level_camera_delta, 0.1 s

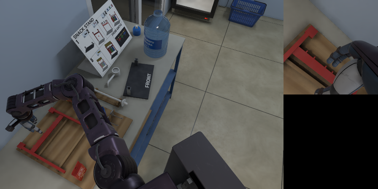R -478 837 383, 41 89 -21, -80 46 40, 51, tips 13 7 105, 20 70 106, 5 72 105, -9 34 56, -18 33 50. Base. Camera 962, 0 82 57, 100 0 0

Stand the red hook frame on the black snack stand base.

R492528533501500501484t500508500i500494500m500491500r500500499l501500500 B500500500
